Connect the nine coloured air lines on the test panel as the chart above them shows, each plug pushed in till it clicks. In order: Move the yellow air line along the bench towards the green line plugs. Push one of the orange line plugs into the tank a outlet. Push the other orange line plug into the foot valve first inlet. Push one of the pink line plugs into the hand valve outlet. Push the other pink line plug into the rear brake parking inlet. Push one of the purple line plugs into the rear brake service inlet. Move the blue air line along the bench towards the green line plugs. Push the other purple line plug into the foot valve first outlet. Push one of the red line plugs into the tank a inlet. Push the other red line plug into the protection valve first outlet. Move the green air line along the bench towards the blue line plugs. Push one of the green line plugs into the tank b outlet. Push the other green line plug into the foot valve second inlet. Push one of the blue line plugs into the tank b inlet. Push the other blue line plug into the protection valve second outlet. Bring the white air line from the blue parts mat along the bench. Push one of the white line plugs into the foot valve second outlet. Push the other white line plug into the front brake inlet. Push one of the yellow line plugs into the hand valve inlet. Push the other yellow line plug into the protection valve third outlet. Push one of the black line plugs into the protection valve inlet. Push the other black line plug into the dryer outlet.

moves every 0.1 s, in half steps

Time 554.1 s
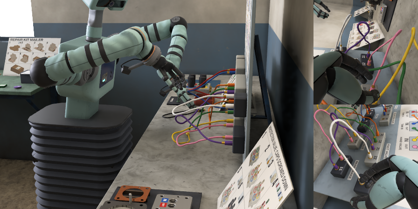C516 R514581563552579468551500586027t513519605i518559605m503559605e412567564 L533627662561575476503528596014t513472603i518448604m504443604e523553752

L498526536509442499500t500504501i500496501m500500501e500510444
L495524535507442500500m500498501e502522448
L494524536505442501500e501532446
L493520535505440501500e500530449
L493522535507440503500e497532448
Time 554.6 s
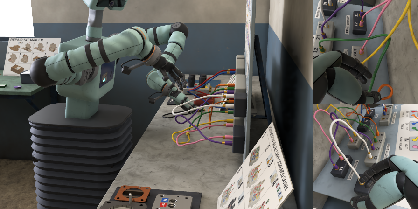C516 R514581563552579468551500586027t513519605i518559605m503559605e412567564 L533633672563577512456523587026t513480605i518441606m504441605e524559739

L493522535507442503500e491526442
L494524534507442503500
L498524532504440502500
L500526531502440503500
L498530529503442505500
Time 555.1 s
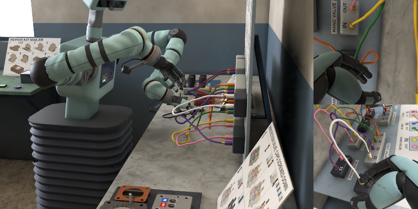C516 R514581563552579468551500586027t513519605i518559605m503559605e412567564 L532642682541578548413517547026t513480605i518441606m504441605e521564726

L502532527503442505500
L503534524500440504500
L502534520500446504500
L503532512500454504500
L502526508500466504500
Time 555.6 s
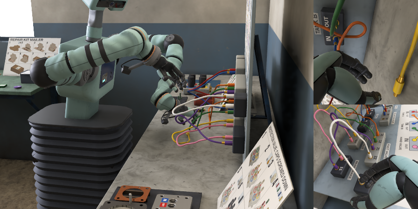C516 R514581563552579468551500586027t513519605i518559605m503559605e412567564 L532652688509578561401512499026t513480605i518441606m504441605e517569716

L500516504499482503500
L498506504
L498500504
hold
hold
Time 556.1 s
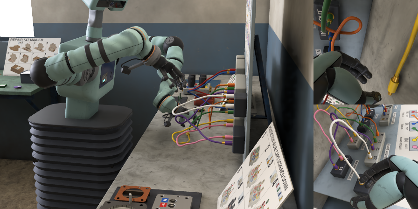C516 R514581564552579468551500586027t513519605i518559605m503559605e412567564 L532654688506579562401511495026t513480605i518441606m504441605e516571714

L499512503499500498500
L499528503499502498500
L499532503499502498500e500538500
L498530501
L497524502
